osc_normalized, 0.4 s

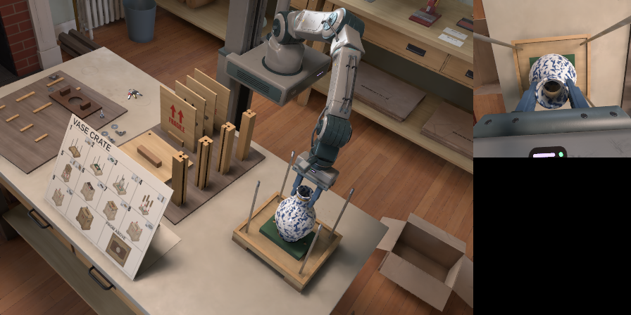R 503 -537 224, -1 -21 -98, -100 0 1, 48. Base. Camera 752 -1312 1095, -38 61 -70, 77 63 13

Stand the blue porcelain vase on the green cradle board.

[-0.001, -0.002, -0.046, 0.000, 0.000, 0.000, 0.24, 0.000, 0.000, 0.000]
